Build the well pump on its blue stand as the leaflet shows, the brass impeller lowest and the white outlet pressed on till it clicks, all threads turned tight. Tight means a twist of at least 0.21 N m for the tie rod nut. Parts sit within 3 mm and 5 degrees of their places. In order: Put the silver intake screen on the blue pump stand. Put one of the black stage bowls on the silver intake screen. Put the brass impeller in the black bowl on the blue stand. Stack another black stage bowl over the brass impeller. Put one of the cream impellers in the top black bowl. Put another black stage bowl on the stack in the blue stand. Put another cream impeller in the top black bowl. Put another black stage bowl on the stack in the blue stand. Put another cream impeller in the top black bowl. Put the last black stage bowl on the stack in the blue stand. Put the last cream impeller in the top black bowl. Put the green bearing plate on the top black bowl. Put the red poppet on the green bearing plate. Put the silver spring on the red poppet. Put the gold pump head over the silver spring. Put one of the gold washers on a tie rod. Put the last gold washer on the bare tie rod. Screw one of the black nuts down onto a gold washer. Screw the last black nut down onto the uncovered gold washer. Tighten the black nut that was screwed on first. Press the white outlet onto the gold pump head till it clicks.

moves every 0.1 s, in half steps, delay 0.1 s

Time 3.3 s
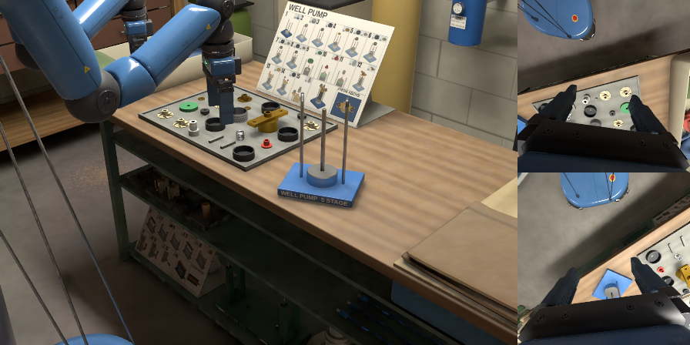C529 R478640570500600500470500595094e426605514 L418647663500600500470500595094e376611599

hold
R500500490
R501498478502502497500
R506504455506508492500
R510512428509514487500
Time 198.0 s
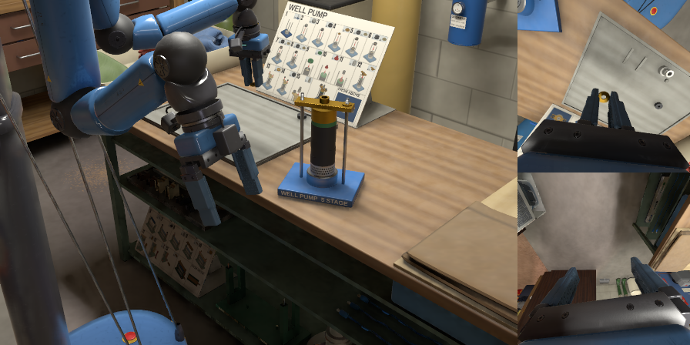C529 R490629457530593479557500582094e420613515 L496653646510599503413508548020e415611623

L554466414500524493500
L553466413500524496500
L551466412499526497500
L549464410499526502500
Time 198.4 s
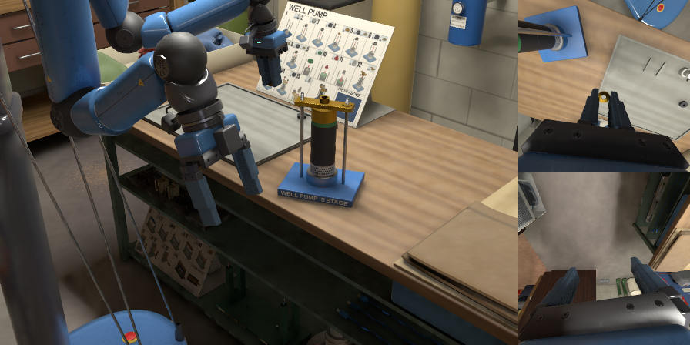C529 R490629457530593479557500582094e420613515 L508646626515599501424511564020e423609620

L546464408499524506500
L541464408501522510500
L535470411502522515500
L529476417504520517500
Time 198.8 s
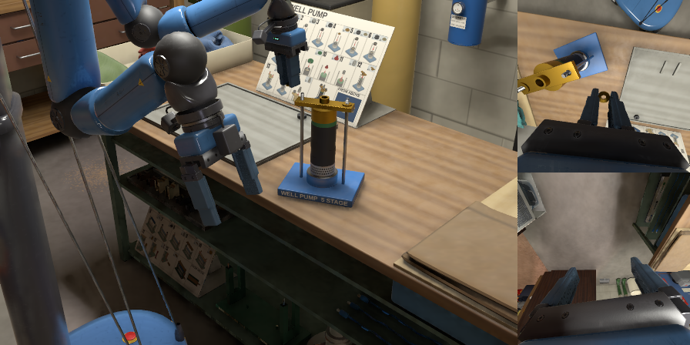C529 R490629457530593479557500582094e420613515 L519637604509600499438506578020e440601612

L521490440501514513500
L513502464500508507500
L505504484501502503500
hold
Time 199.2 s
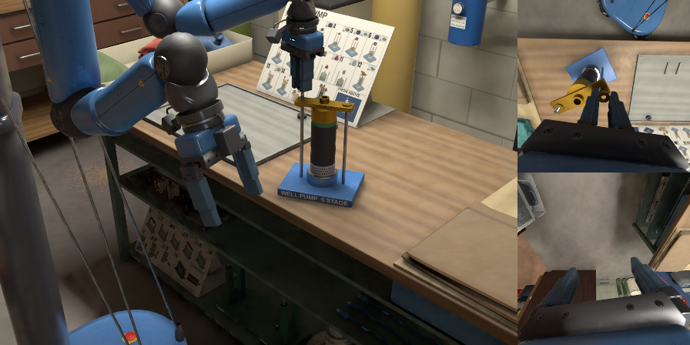C529 R490629457530593479557500582094e420613515 L523636592500600500445500584020e447597608

hold
hold
hold
hold
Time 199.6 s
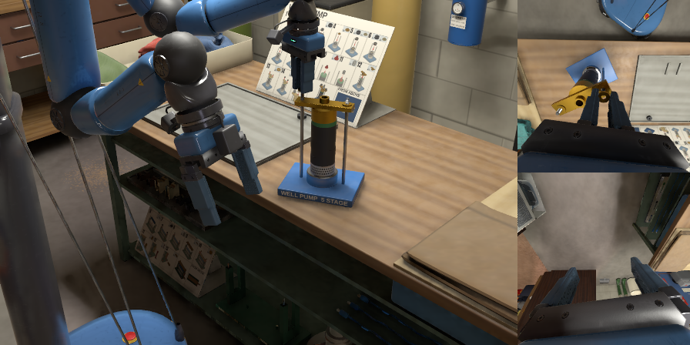C529 R490628457530593479557500582094e420613515 L523636592500600500445500583020e447596607

L499502497
L499506497
L498512499
L500516500
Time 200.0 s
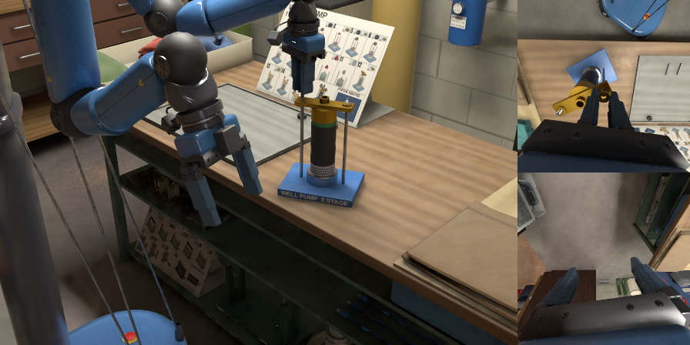C529 R490629457530593479557500582094e420613515 L523636591500600500445500583020e447596607

L500520500
L500520500
L500512500
hold
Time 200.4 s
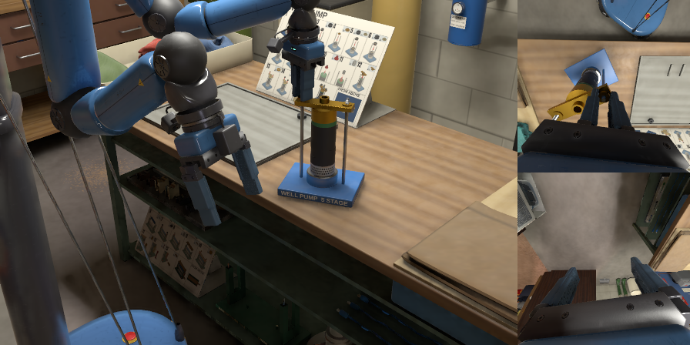C529 R490629457530593479557500582094e420613515 L523641591500600500445500583020e446597607

hold
L499500502500500500510
L499500502500500500509
hold
hold
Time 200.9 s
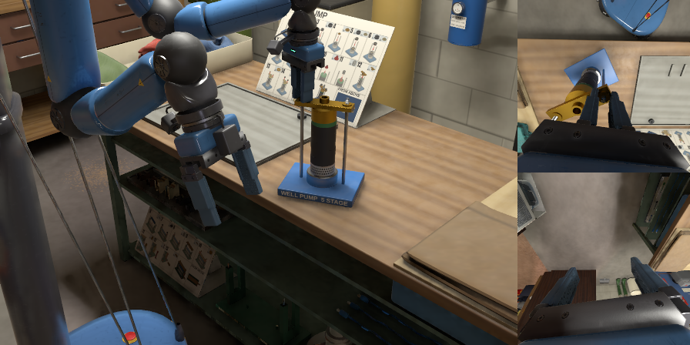C529 R490629457530593479557500582094e420613515 L523641592500600500445500583029e446597608

L500496500
L500484500
L500470500500500500511
L502466508499496497500
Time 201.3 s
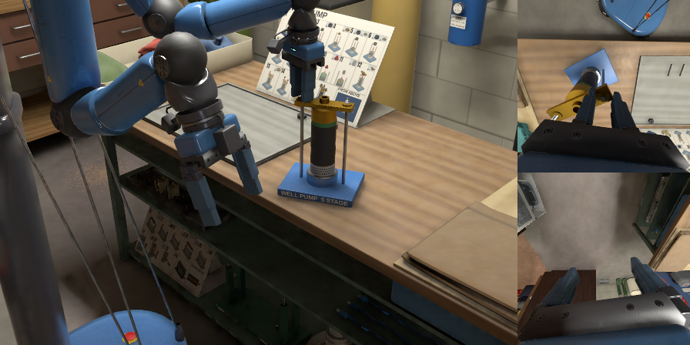C529 R490629457530593479557500582094e420613515 L523639592500600500445500583029e447597607

L503470521499490494500
L505484541496480491500
L504500557496470488500
L495510568497466489500
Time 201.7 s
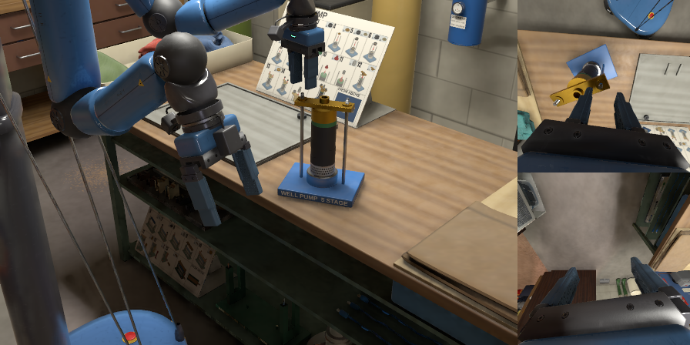C529 R490629457530593479557500582094e420613515 L524634596505600499438503579040e446598610

L486516571498464492500
L471520572499464497500
L458520570502464501500
L449522567501462503500
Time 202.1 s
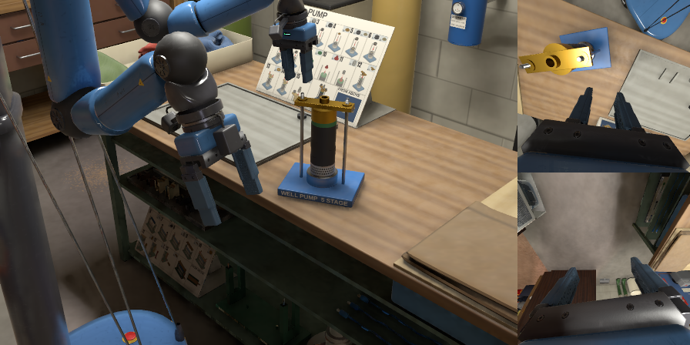C529 R490629457530593479557500582094e420613515 L520638614510599500418508557040e436603617

L442524565500462504500
L440526566500464507500
L441528567500464507500
L444530566500462504500
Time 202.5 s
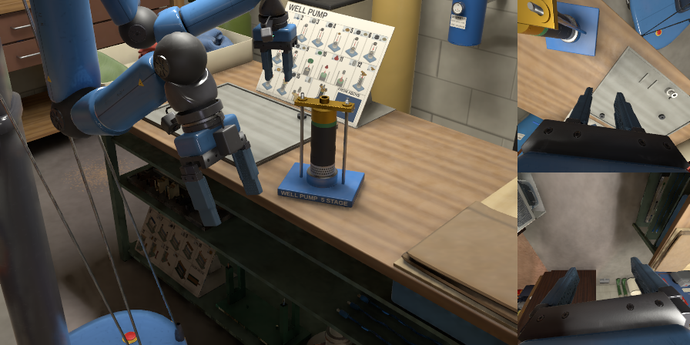C529 R490629457530593479557500582094e420613514 L509642626507600502406506534040e428607620

L447530566500462504500
L450530565500464504500
L451532566499464502500
L451534566499462502500
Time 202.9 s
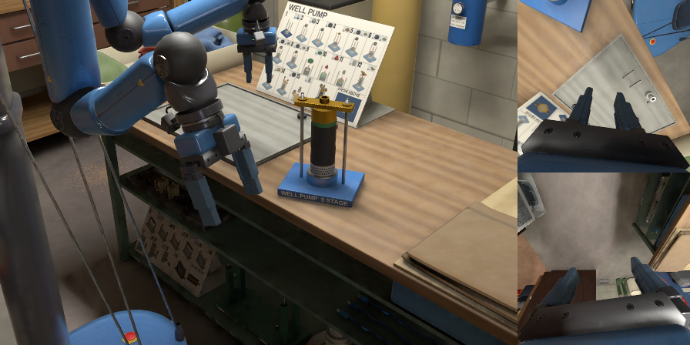C529 R490629457530593479557500582094e420613515 L496650643503600502400503503040e417610624

L451534566499462502500
L449536567499462502500
L450536568500464500500
L447538569500464500500
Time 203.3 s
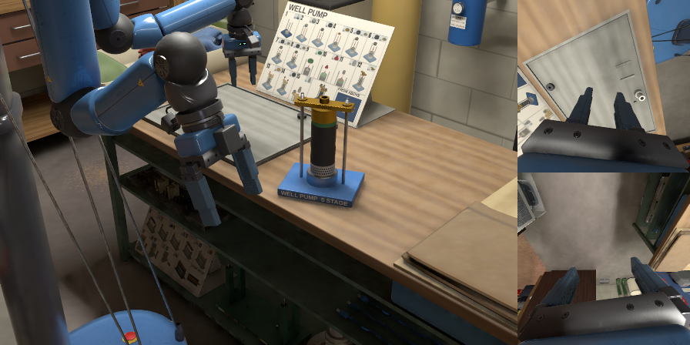C529 R490629457530593479557500582094e420613515 L486657656501600501403502478040e412611625

L445538569499462502500
L444538571499462502500
L442538574500464500500
L440540576500464500500
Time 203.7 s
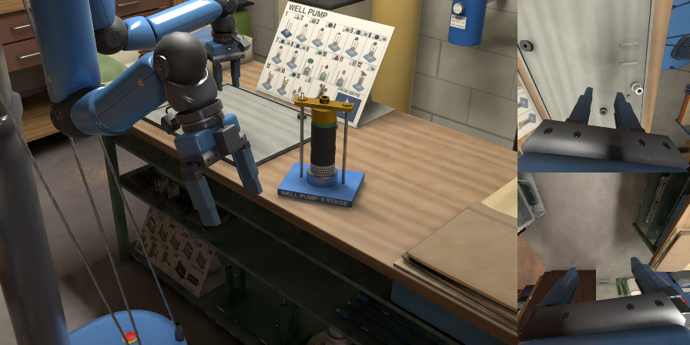C529 R490629457530593479557500582094e420613515 L473666673501600500415501448040e407612626

L442542577500466500500
L447546573502472501500
L454548566502478501500
L467542548500488500500
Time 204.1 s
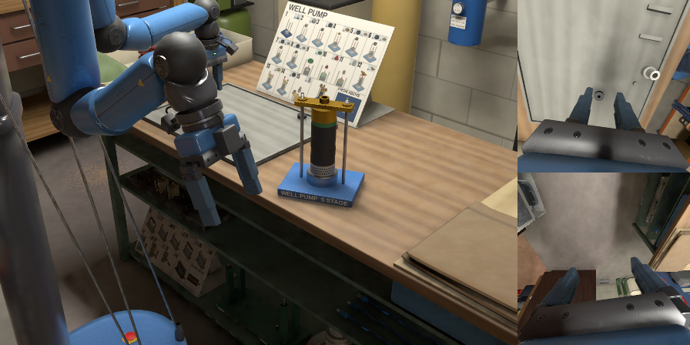C529 R490629457530593479557500582094e420613514 L461675688500600500428500431040e407611629

L482528529500496500500
L493512512
L499502502
hold
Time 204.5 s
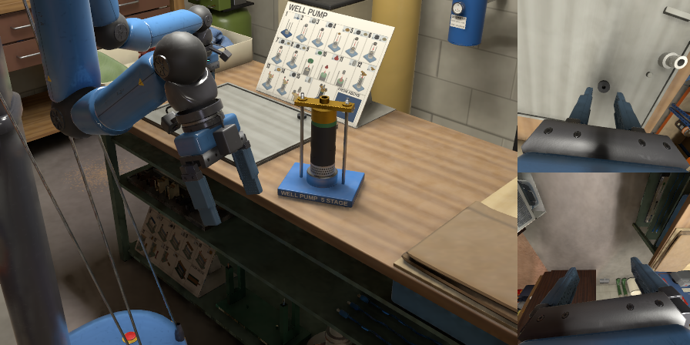C529 R490628457530593479557500582094e420613515 L456682695500600499432500426040e408611633

hold
L500512500
L500526500
L500542500
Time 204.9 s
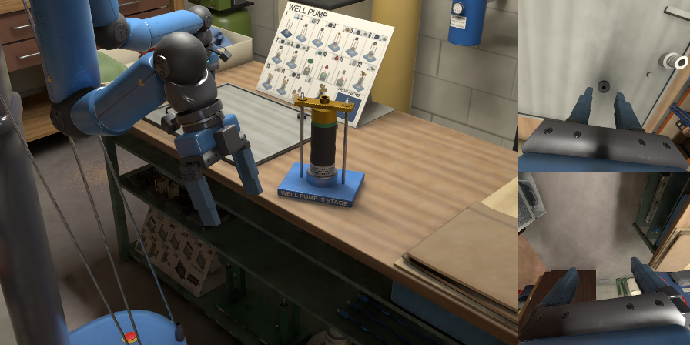C529 R490629457530593479557500582094e420613515 L457683695500600500432500427040e408611633

L501552498
L501542498
L500526500
L500512500
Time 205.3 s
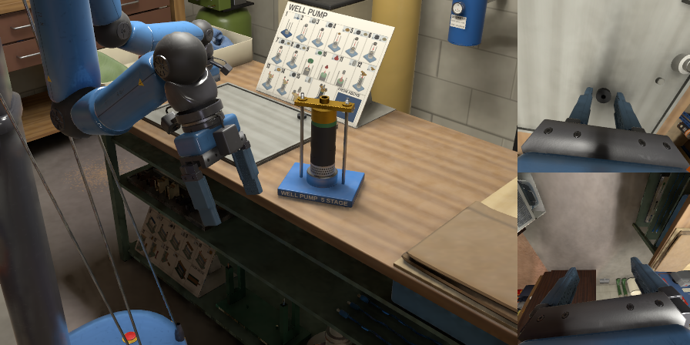C529 R490629457530593479557500582094e420613515 L457692695500600500432500427040e409610635

hold
hold
L500500500500500500479
hold
hold
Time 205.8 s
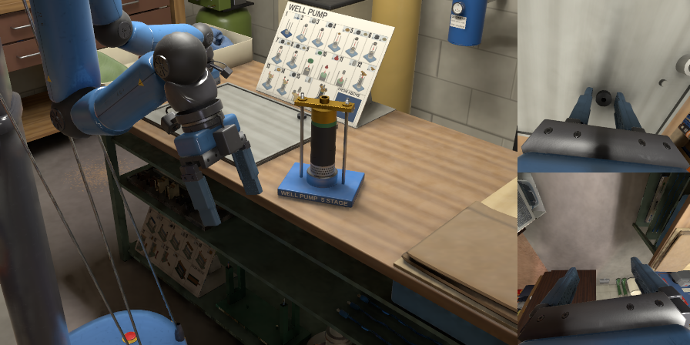C529 R490629457530593479557500582094e420613515 L457694695500600500432500427040e410610635

hold
hold
hold
L498498499500500500493
hold
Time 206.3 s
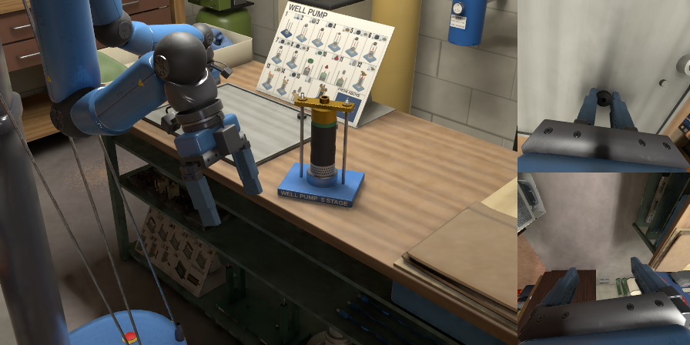C529 R490629457530593479557500582094e420613515 L457694695500600500432500427026e410610635

L500500500
hold
hold
L500486500
L501470498
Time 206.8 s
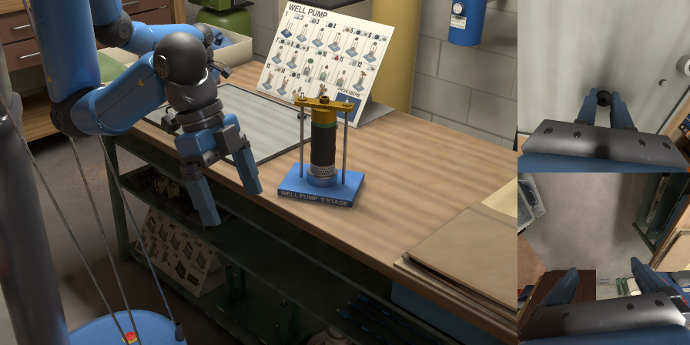C529 R490629457530593479557500582094e420613515 L457694695500600500432500427026e410610635

L506456490
L516448479500498500500
L534446460
L552448440500498500500
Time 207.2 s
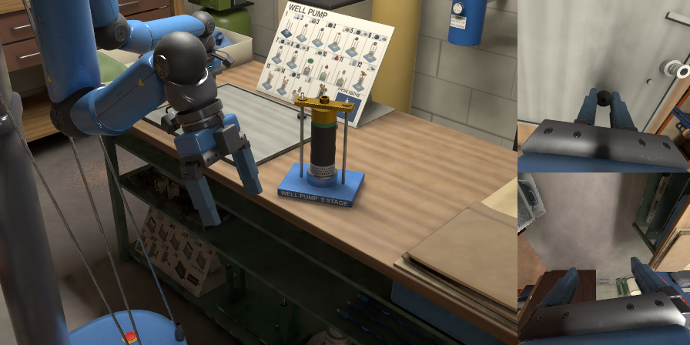C529 R490628457530593479557500582094e420613515 L461682690500600500433501426026e408611631

L559452428500496500500
L563456426
L563458426497496501500
L563456426497496501500
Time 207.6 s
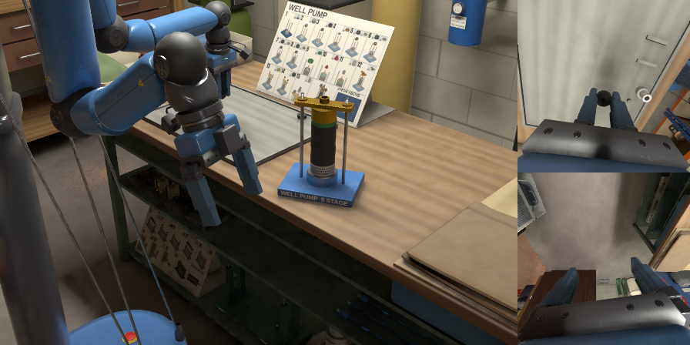C529 R490629457530593479557500582094e420613515 L472673676500600501434501425026e408611628

L562456428498496499500
L564456429498496499500
L565456427498496499500
L563456426500496500500
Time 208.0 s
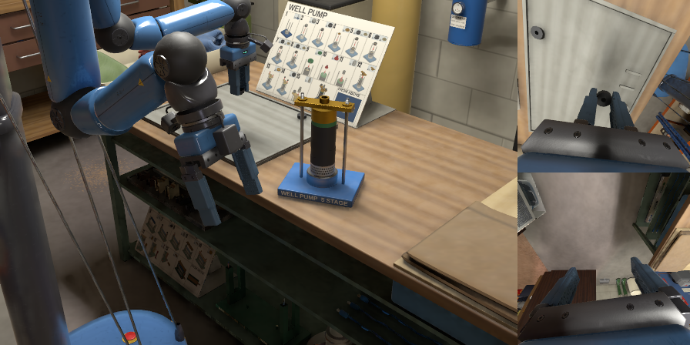C529 R490629457530593479557500582094e420613515 L486664660500600500437500423026e413611626

L563458426500496500500
L563458426497496501500
L563458426497496501500
L563458426498496499500
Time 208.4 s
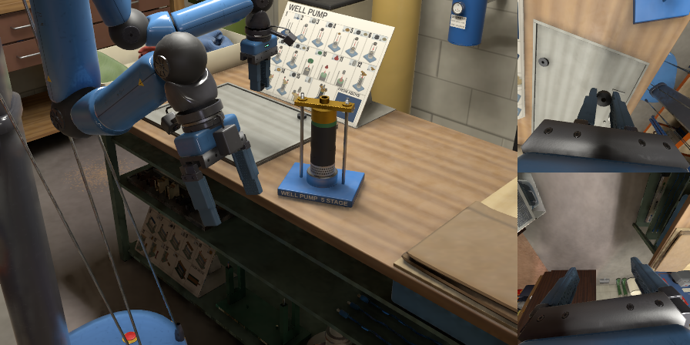C529 R490629457530593479557500582094e420613515 L500654644500600500439500421026e422609625

L563458426
L562456428498496499500
L563456426
L563456426500496500500
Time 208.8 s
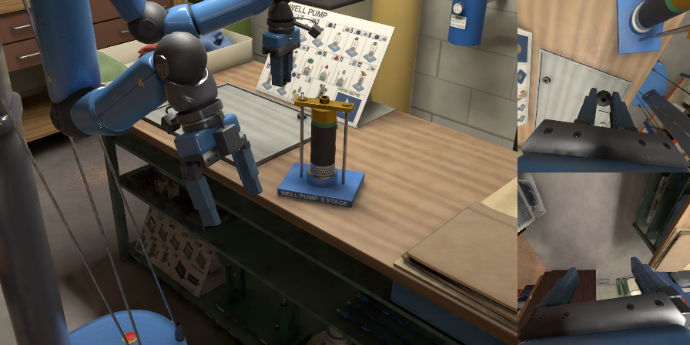C529 R490629457530593479557500582094e420613515 L514645627500600499442500419026e434604622

L563458426500496500500
L563460426498496499500
L562464423498496499500
L562468421500496500500
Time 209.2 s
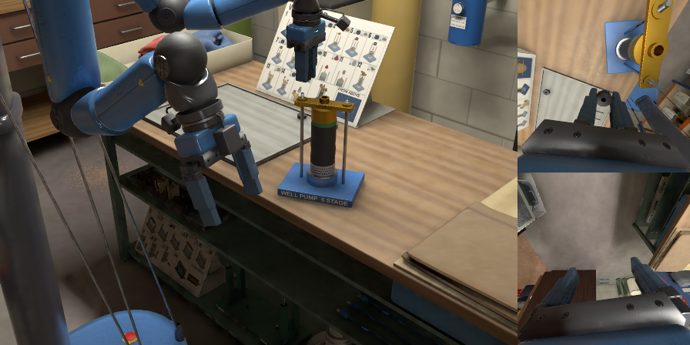C529 R490629457530593479557500582094e420613515 L530635609500600499444499417026e452594614

L559474417
L558480416501498498500
L554494418501496498500
L547506425
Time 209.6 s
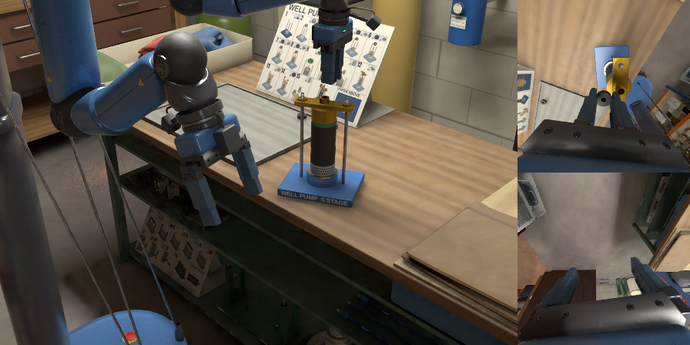C529 R490629457530593479557500582094e420613515 L541631593500600500446500416026e462584607

L533514448
L520518472
L508512491
hold
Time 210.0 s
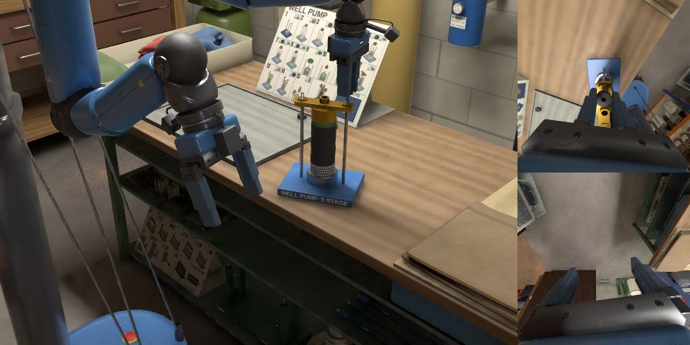C529 R490629457530593479557500582094e420613515 L548635582500600500447500415026e470572601

L499500502
hold
hold
L500502500
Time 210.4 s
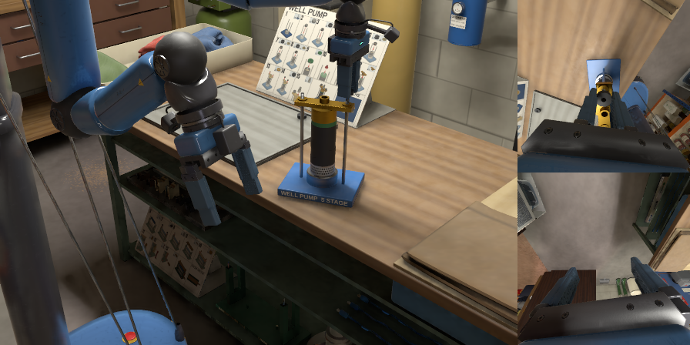C529 R490629457530593479557500582094e420613515 L547635583500600500447500415026e470573601

L500506500
L502510501
L502510501
L500512500
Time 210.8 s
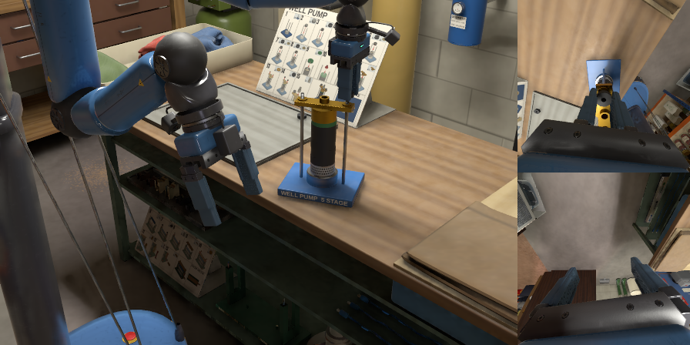C529 R490629457530593479557500582094e420613515 L548636583500600500447500416026e470572601

L498512499
hold
hold
L500502500500544500500
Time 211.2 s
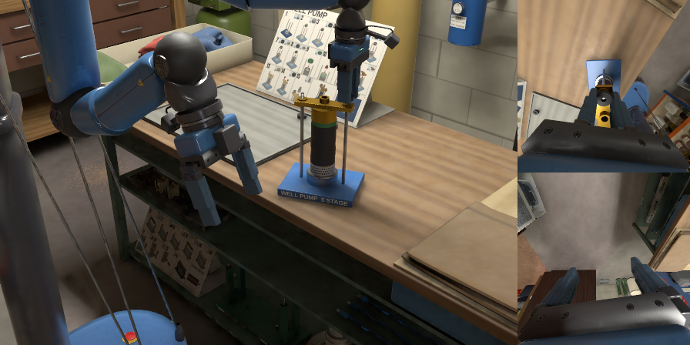C529 R490628457530593479557500582094e420613515 L548638583500600500447500415026e470572601

L500504500500590500500
L500504500500608500500
L500504500500608500500
L500504500500608500500
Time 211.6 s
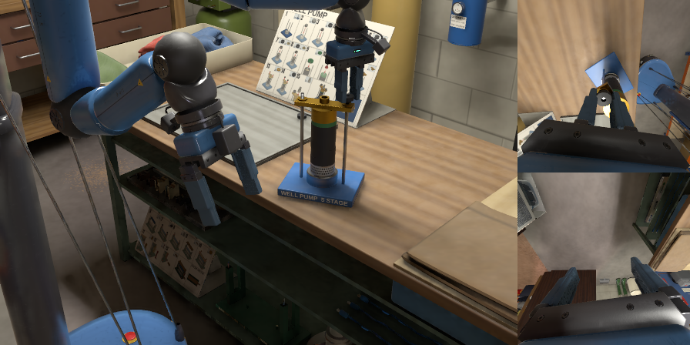C529 R490628457530593479557500582094e420613515 L548638582500600500404500473026e470572601

L500504500500610500500
L502504501500610500500
L502504501500608500500
L502504501500608500500
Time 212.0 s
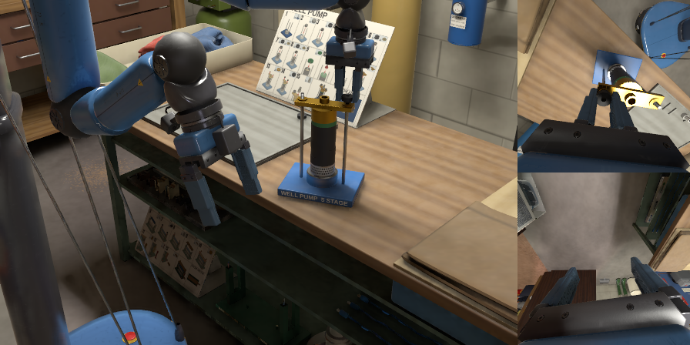C529 R490628457530593479557500582094e420613515 L548638582500600500409500542026e470572601

L502504501500610500500
L502504501500610500500
L502504501500610500500
L502504501500610500500
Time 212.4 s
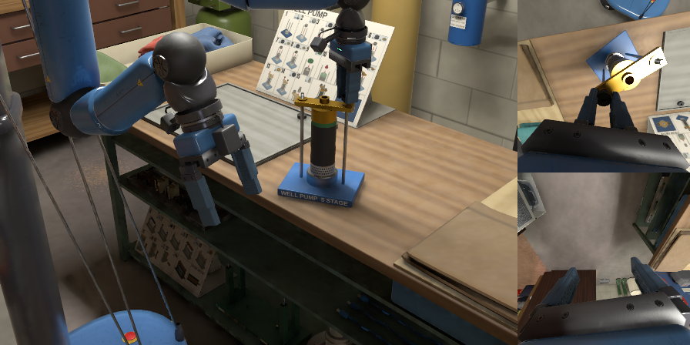C529 R490628457530593479557500582094e420613515 L547638583500600500469500595026e470572601

L502504501500608500500
L502504501500608500500
L503504499500610500500
L503504499500610500500
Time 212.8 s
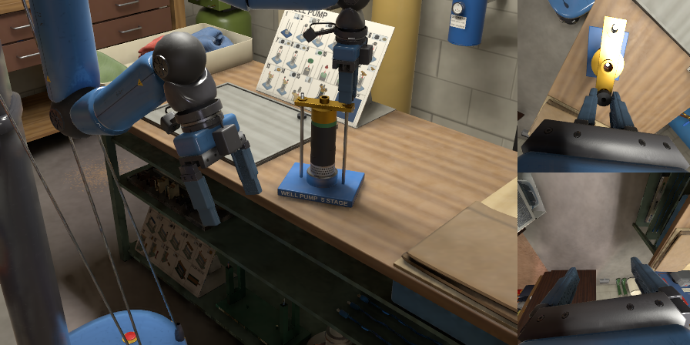C529 R490628457530593479557500582094e420613515 L547638583500600500548500588026e470572601

L503504499500610500500
L501504498500608500500
L501504498500608500500
L501504498500610500500
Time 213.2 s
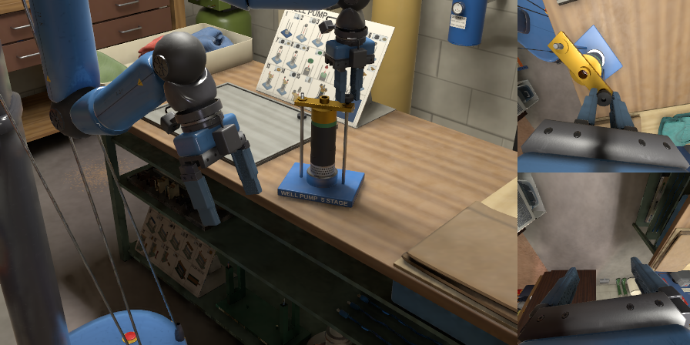C529 R490628457530593479557500582094e420613515 L548638583500600500597500526026e470572601

L501504498500610500500
L500504500500610500500
L500504500500610500500
L500504500500608500500
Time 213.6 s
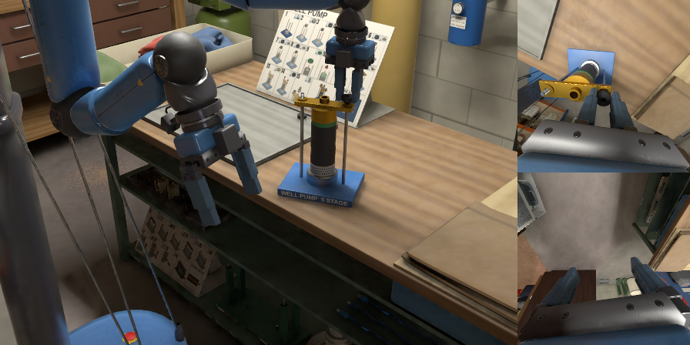C529 R490628457530593479557500582094e420613515 L548638583500600500579500438026e470572601

L500504500500608500500
L500504500500610500500
L500504500500602500510
L500502500500562500509
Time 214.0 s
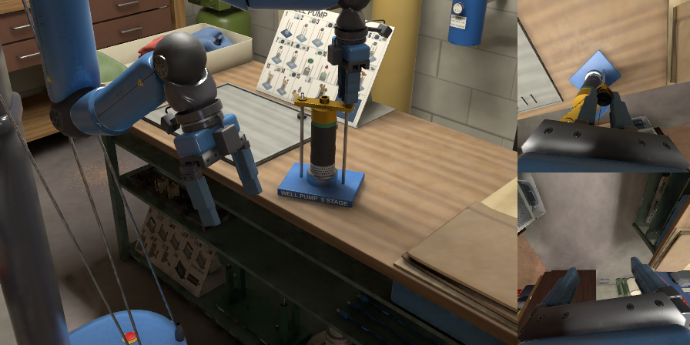C529 R490628457530593479557500582094e420613515 L548638583500600500520500402026e470572601

L500502500500512500500
L500502500500456500500
L500500500500412500500
L500498500500394500500
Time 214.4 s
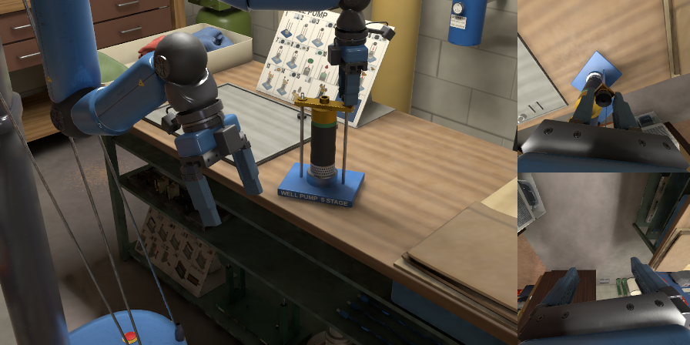C529 R490629457530593479557500582094e420613515 L548639583500600500527500404035e470572601

L498498499500392500500
L498500499500390500500
L500500500500390500500
L500500500500392500500
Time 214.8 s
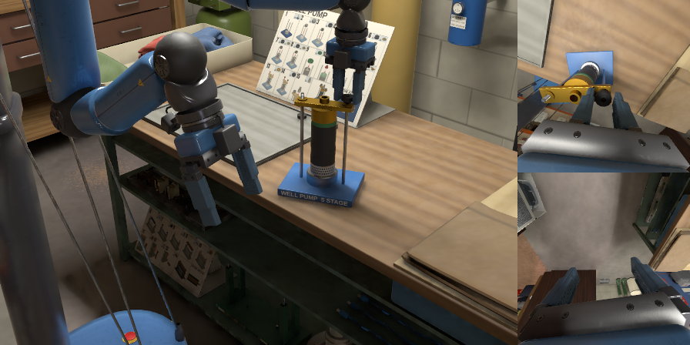C529 R490628457530593479557500582094e420613514 L548639582500600500589500454035e470572601

L500500500501392498500
L499500502500390500500
L499498502500390500500
L500498500500392500500
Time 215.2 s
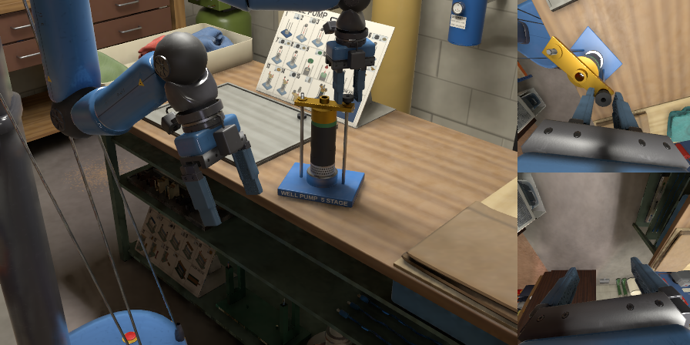C529 R490629457530593479557500582094e420613515 L548639583500600500594500534035e470572601

L498500499500392500500
L500500500500390500500
L500500500500390500500
L500498500500392500500
